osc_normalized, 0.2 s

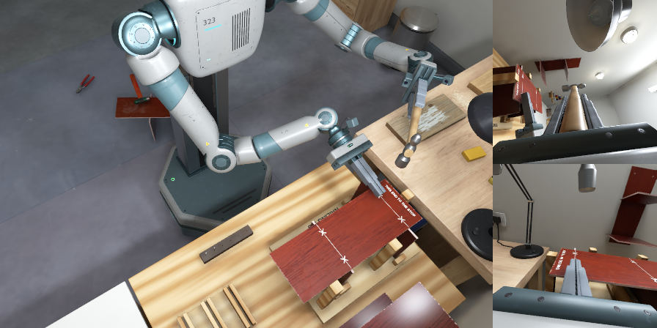R 682 169 1008, 98 1 -19, 1 -100 0, 1. L 586 324 1172, 57 -79 23, -11 21 97, 32. Base. Camera 897 -455 1987, -43 31 -85, 54 84 3

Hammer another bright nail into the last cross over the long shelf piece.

[0.000, 0.000, 0.000, 0.000, 0.000, 0.000, 1.00, 0.000, 0.000, 0.000, 0.000, 0.000, 0.000, 0.66, 0.000, 0.000, 0.000]
